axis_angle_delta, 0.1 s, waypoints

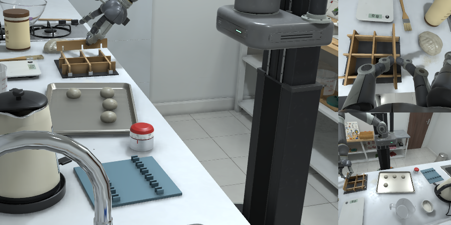R 483 -452 89, 65 -13 -75, -12 -99 7, 1, tips 0 -12 176, 30 125 157, 0 12 177, -30 125 157. Camera 1006 1550 643, -36 -85 -38, -93 38 4

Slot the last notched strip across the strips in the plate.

position: 0.3 0.1 -0.6; rotation: -0.76 0.08 -0.64 1.3; gripper: 0.0; thumb: 0.0 1.2 -0.5; index: 0.0 0.0 0.1; middle: 0.0 -1.3 -0.5; ring: 0.0 0.1 0.0
